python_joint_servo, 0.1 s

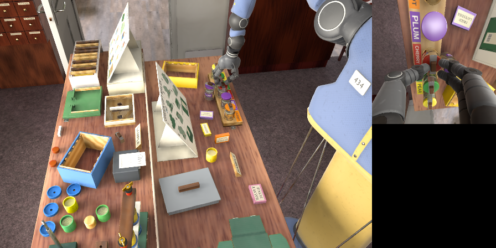R joints 23 115 -99 122 -10 -17 104, 103 -770 909, 9 -15 -99, 95 -29 13, 19, tips 0 -22 176, 15 20 177, -15 19 178. Torso joints 886. Base. Camera 838 366 1956, -29 -64 -72, -91 41 0
arm.servo_j([0.408, 2.000, -1.736, 2.133, -0.182, -0.303, 1.822])
arm.gripper.move(0.019)
arm.move_thumb(0.000, -0.022, 0.176)
arm.move_index(0.015, 0.020, 0.177)
arm.move_middle(-0.015, 0.019, 0.178)
torso.move(0.886)
base.move(0.000, 0.000, 0.000)

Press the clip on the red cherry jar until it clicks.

arm.gripper.move(0.022)
arm.move_index(0.015, 0.022, 0.177)
arm.move_middle(-0.015, 0.021, 0.178)
